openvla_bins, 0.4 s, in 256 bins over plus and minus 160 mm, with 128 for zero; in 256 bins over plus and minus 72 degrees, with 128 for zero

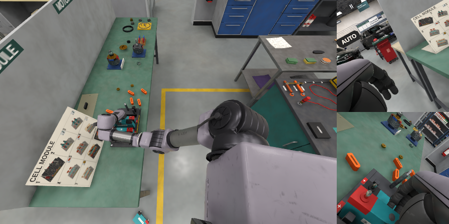R -327 63 872, 6 53 84, -2 -84 53, 22, tips 15 29 124, 22 66 126, 5 66 125, -12 43 56, -28 40 51. L -120 655 458, -27 32 91, 95 22 20, 42, tips 15 -18 124, 23 -75 125, 5 -75 125, -13 -76 122, -34 -76 109. Base. Camera 1715, 0 -52 -86

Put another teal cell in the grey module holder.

129 132 134 127 125 131 17 128 128 128 128 128 128 128 128 128 128 128 128 128 128 128 128 128 128 128 128 128 112 128 128 128 128 128 128 128 128 128 128 128 128 128 128 128 128 128 128
